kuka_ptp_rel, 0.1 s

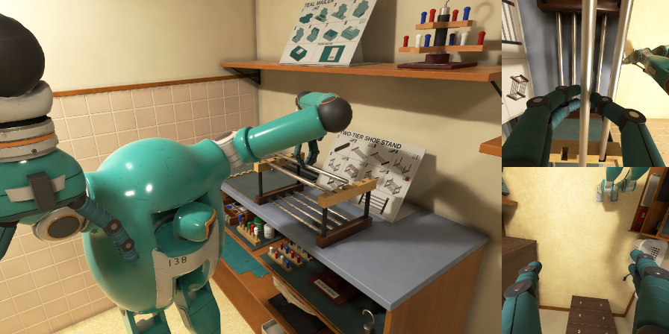R joints -9 146 40 83 -39 99 114, 400 -308 1253, 0 0 -100, -1 100 0, 126, tips 0 -75 146, 12 74 147, -12 74 147. L joints 117 48 89 123 68 87 112, 75 567 1063, 1 0 -100, -20 -98 0, 10, tips 0 14 145, 12 -14 147, -12 -13 147. Torso joints 468. Base. Camera 762 -345 1485, -69 63 -36, 69 73 -4

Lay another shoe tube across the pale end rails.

L: PTP_REL {A1 -0.03, A2 0.13, A3 0.11, A4 0.19, A5 0.09, A6 -0.17, A7 -0.27}
L: GRIP(0.0)
